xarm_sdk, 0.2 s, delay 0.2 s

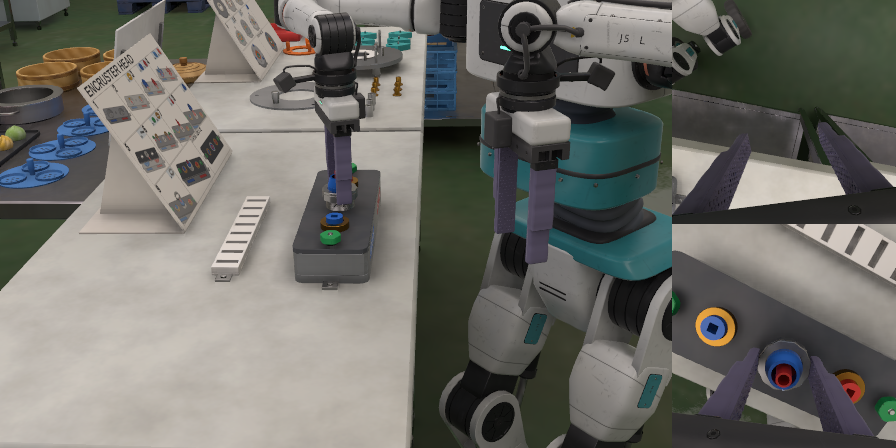R 358 -201 87, 0 0 -100, -38 -93 0, 57. L 401 250 173, 1 0 -100, 35 94 0, 80. Base. Camera 1121 940 633, -50 -76 -41, -82 57 -4
right.set_servo_cartesian([357.7, -201.2, 86.7, -179.8, 0.0, -22.3])
right.set_gripper_position(377)
left.set_servo_cartesian([400.6, 250.4, 173.0, 179.8, 0.4, 159.5])
left.set_gripper_position(531)
base.move(0.0, 0.0, 0.0)

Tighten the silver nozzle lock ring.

right.set_servo_cartesian([357.8, -202.1, 86.6, -179.8, 0.0, -72.6])
right.set_gripper_position(338)
left.set_servo_cartesian([400.6, 250.1, 173.2, 179.8, 0.3, 159.6])
